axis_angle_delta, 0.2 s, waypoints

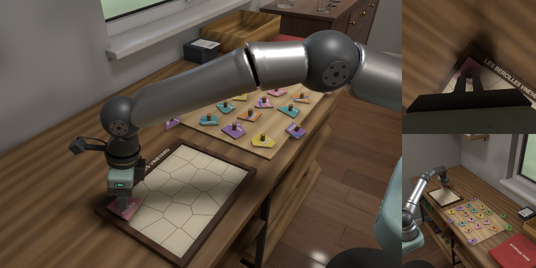R 605 485 44, 14 12 -98, 68 -73 0, 14. Camera 175 722 555, 51 -62 -60, -79 -61 -4

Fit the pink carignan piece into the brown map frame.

position: 0.2 0.3 -0.5; rotation: 0.67 -0.74 0.07 0.1; gripper: 0.0
